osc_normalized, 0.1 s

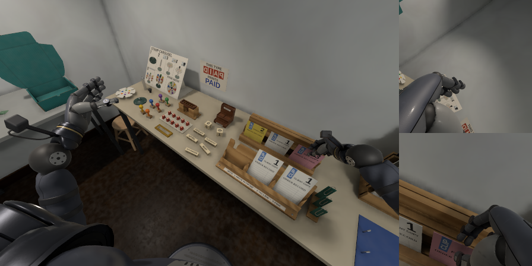R 628 -342 148, 20 26 -94, 91 -40 9, 15, tips 15 32 124, 24 61 125, 7 62 126, -10 40 66, -21 39 60. L 431 404 438, 83 -53 16, -51 -85 -13, 96, tips 15 12 123, 21 -106 124, 4 -106 125, -13 -107 122, -28 -104 102. Camera 126 22 683, 65 19 -74, 28 -96 0

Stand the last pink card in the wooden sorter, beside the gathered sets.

[0.000, 0.000, 0.000, 0.000, 0.000, 0.000, 0.79, 0.000, 0.028, 0.000, -0.001, -0.024, -0.003, -0.006, -0.032, 0.000, 0.000, 0.000, 0.000, 0.000, 0.000, 0.000, 0.000, 0.000, 0.000, 0.000, 0.000, 0.000, -1.00, 0.000, 0.000, 0.000, 0.000, 0.000, 0.000, 0.000, 0.000, 0.000, 0.000, 0.000, 0.000, 0.000, 0.000, 0.000]
